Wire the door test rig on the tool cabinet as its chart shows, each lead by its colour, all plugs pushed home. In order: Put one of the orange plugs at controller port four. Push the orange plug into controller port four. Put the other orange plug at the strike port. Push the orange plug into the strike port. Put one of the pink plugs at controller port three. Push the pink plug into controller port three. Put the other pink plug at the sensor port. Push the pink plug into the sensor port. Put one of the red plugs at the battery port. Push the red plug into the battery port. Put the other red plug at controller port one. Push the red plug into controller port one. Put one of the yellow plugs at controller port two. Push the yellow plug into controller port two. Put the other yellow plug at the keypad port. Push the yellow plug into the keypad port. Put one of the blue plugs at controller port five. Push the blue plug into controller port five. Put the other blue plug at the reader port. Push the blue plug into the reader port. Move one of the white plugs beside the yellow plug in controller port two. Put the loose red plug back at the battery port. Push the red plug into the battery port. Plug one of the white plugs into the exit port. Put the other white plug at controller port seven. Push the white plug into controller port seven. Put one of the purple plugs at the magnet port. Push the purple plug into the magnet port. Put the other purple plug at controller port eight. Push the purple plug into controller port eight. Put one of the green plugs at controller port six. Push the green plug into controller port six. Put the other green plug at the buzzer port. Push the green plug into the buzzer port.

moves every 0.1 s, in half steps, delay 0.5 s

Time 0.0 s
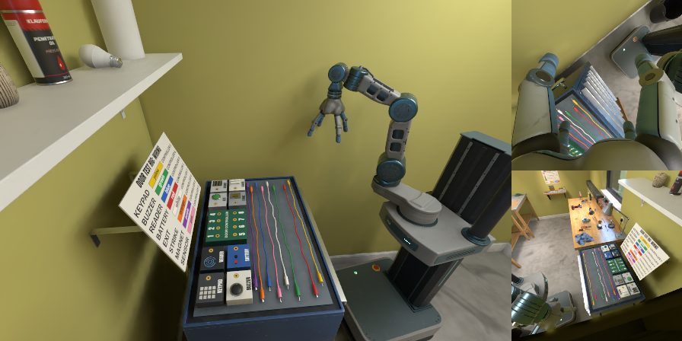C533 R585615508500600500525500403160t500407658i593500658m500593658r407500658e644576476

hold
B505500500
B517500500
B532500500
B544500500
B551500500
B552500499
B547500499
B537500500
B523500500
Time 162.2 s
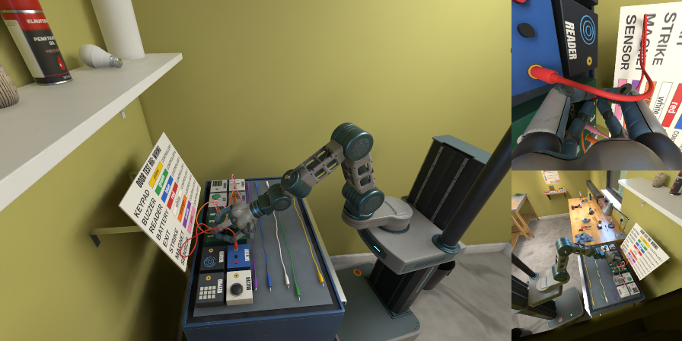C533 R464661395416553492456440567010t500483656i513500656m500513657r481500657e574582414

R515496500500500494500
R515496502500500494500
R515498502500500494500
R513498503
R511500501499500496500
hold
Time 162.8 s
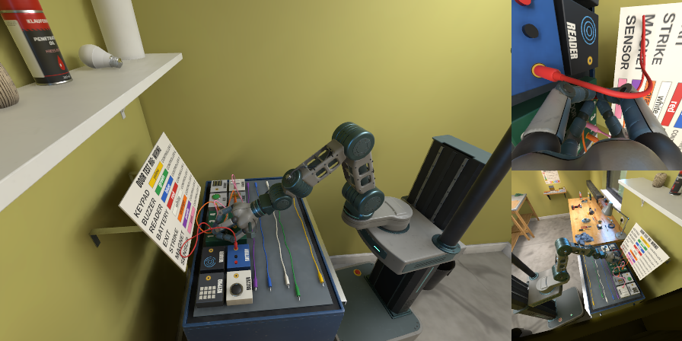C533 R465660395416554492455440567010t500484656i513500656m500513657r482500657e575581414

hold
hold
hold
Rt500506501r507500500
hold
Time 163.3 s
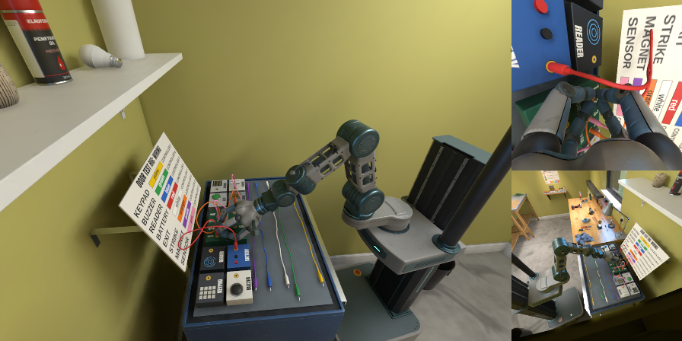C533 R469660396418557492453442567010t500484656i513500656m500513657r482500657e579580415

Rr507500500
hold
Rr503500500
hold
hold
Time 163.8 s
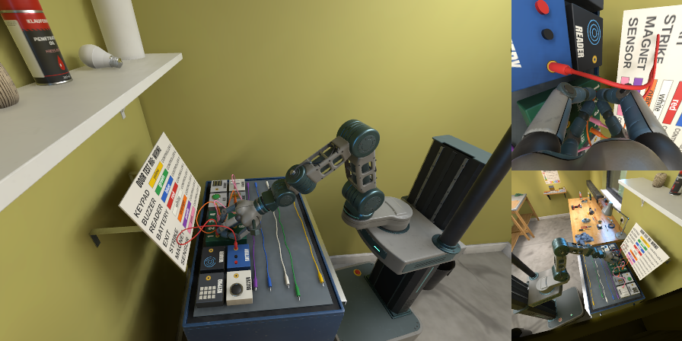C533 R469660396419557491453443567007t500487657i513500656m500513657r485500657e579580416

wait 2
R500502500
R500504500
hold
R500506500
R500508500
R500508500
R500510500
R500510500
R500510500
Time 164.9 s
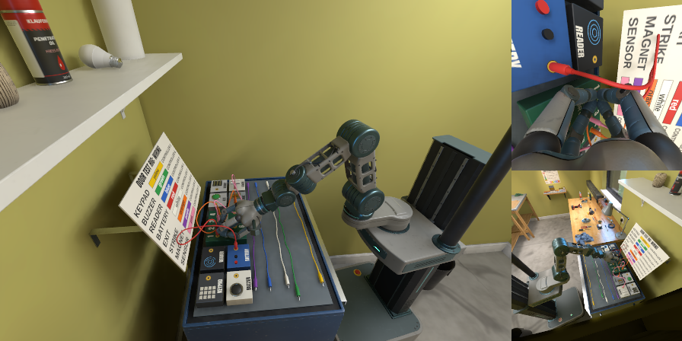C533 R469660396418557491453443567005t500488658i513500656m500513657r488500658e579580415

R500512500
hold
hold
hold
R500506500t500501500i487500493m500486493r501500500
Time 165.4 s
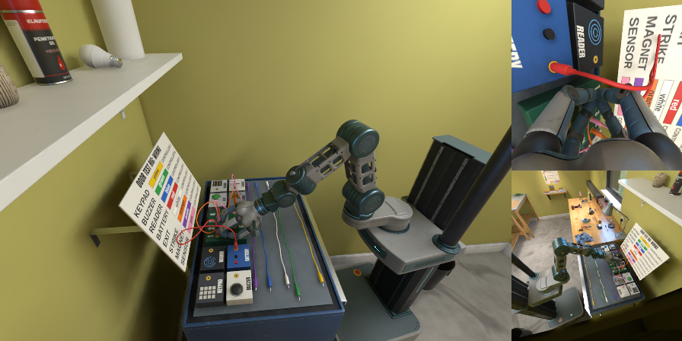C533 R469660396418557491453442567005t500488658i513500656m500513657r488500658e578580415

R500504500t500499500i501500500m500499500r499500500
Rt500498500i502500500m500502500r498500500
Rt500496500i505500500m500505500r496500500
R498494501t500489499i511500500m500512500r489500499
R500488500t500489500i510500501m500510500r489500499
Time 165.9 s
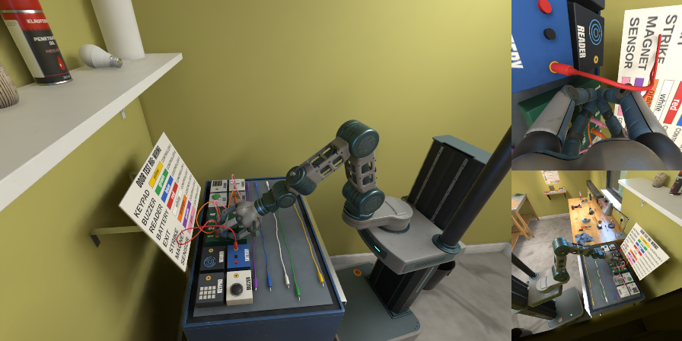C533 R469661396418556491453442567005t500488658i513500656m500513657r488500659e578580415

R498488501502500493500i507500501
R496492499501500483500
R489494499503502472500t500499500
R485494500504500462500
R481496497504500455500
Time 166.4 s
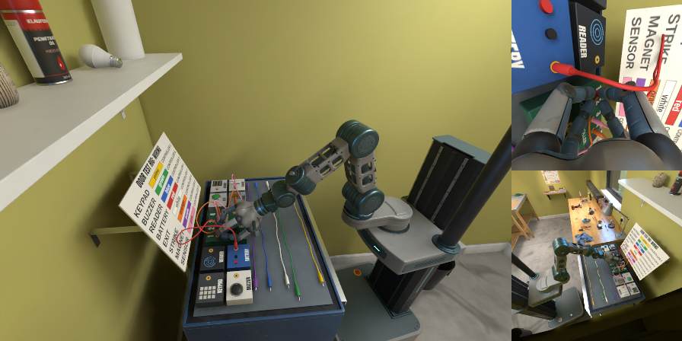C533 R469661396419558492452443567020t500481658i519500656m500520657r481500658e578580415

R479500498504500453500
R483506499501500460500
R487506499502500470500
R494504500501500483500
R498502499
